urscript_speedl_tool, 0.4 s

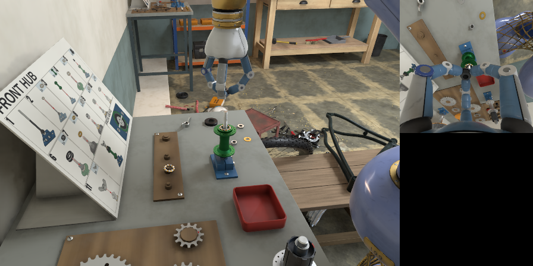R 54 271 600, 0 100 0, 73 0 -69, 17, tips 0 -17 133, 14 8 132, -15 8 133. Base. Camera 451, -1 53 85, 100 1 0

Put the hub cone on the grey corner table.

speedl(in_tool([0.147, -0.131, 0.124, 0.00, 0.01, -0.50]), a=5)
rq_move(251)
set_thumb([0.000, 0.000, 0.000])
set_index([0.000, -0.003, -0.001])
set_middle([0.001, 0.002, 0.000])
set_base([0.000, 0.000, 0.000])
